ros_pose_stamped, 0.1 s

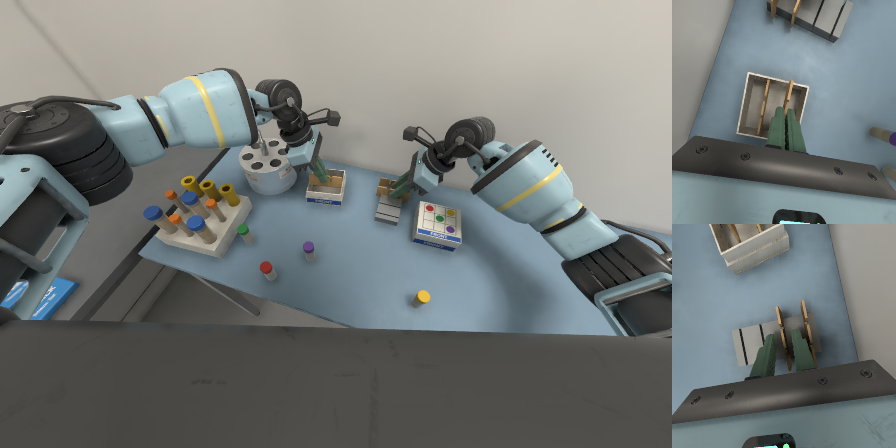R 594 -148 46, 13 46 -88, 96 -28 -1, 23. L 609 46 74, -3 -38 -93, -99 11 -1, 2. Base. Head 1 57. Camera 185 2 497, 55 1 -84, 3 -100 0
right_pose: {position: {x: 0.5935, y: -0.1483, z: 0.0457}, orientation: {x: -0.776, y: -0.580, z: -0.197, w: 0.151}}
right_gripper: {position: 0.0227}
left_pose: {position: {x: 0.6086, y: 0.0460, z: 0.0743}, orientation: {x: 0.654, y: -0.732, z: 0.132, w: 0.140}}
left_gripper: {position: 0.0018}
base: {forward: 0.0000, left: 0.0000, turn_left: 0.000}
head: {pan: 0.026, tilt: 0.991}

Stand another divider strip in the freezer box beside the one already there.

right_pose: {position: {x: 0.5936, y: -0.1483, z: 0.0428}, orientation: {x: -0.776, y: -0.580, z: -0.198, w: 0.151}}
left_pose: {position: {x: 0.6087, y: 0.0460, z: 0.0622}, orientation: {x: 0.654, y: -0.732, z: 0.132, w: 0.140}}
left_gripper: {position: 0.0000}
base: {forward: -0.0002, left: -0.0001, turn_left: 0.000}
